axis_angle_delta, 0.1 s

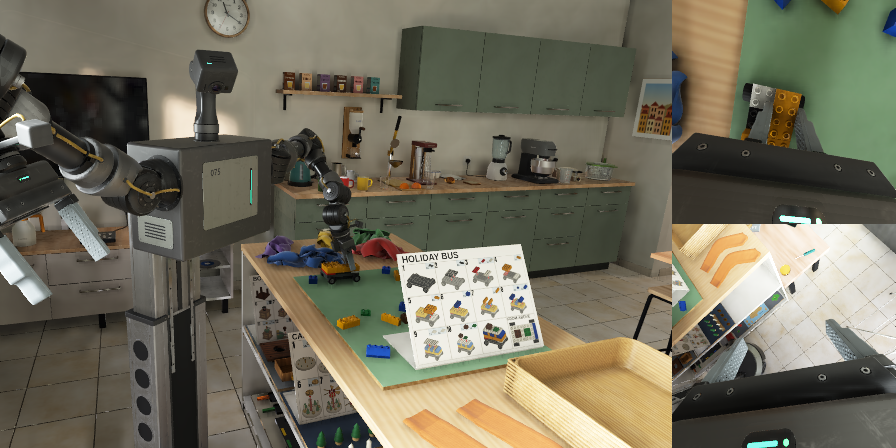R 456 -672 490, 49 27 -83, 40 -91 -6, 110. L 194 598 70, 22 25 -94, 76 -65 0, 31. Base. Camera 975 -1012 702, -45 85 -26, 88 48 5

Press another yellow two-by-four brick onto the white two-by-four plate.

right position: 0.0 0.0 0.0
left position: 0.0 0.0 -0.1; rotation: -0.72 0.67 -0.18 0.1; gripper: 0.0
base: 0.0 0.0 0.0
